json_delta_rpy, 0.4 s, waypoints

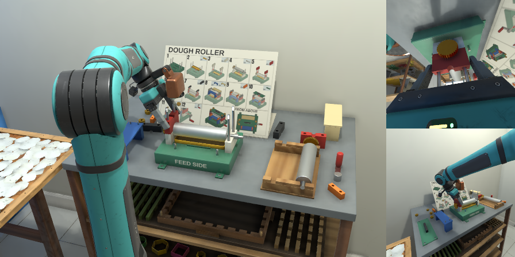R 581 -99 123, -17 -47 -87, 94 -34 0, 87. Base. Camera -545 -185 737, 86 1 -50, -2 -100 -5

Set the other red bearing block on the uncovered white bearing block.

{"arm": {"position": {"x": 2.7, "y": 8.3, "z": 16.1}}}
